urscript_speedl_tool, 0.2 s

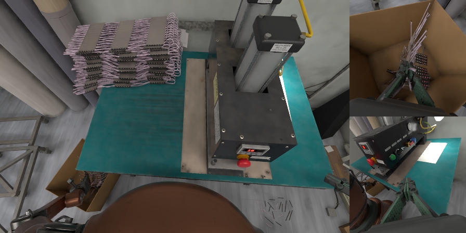R 486 556 65, -51 51 70, 81 0 59, 0. L -625 1272 161, -26 82 51, 90 1 44, 2. Camera 1487, 0 89 46, 100 0 0

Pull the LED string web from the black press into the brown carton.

speedl(in_tool([-0.011, 0.002, 0.003, -0.02, 0.04, -0.02]), a=5) # right
rq_move(255) # right
speedl(in_tool([-0.004, 0.004, 0.016, -0.01, 0.02, -0.01]), a=5) # left
rq_move(254) # left
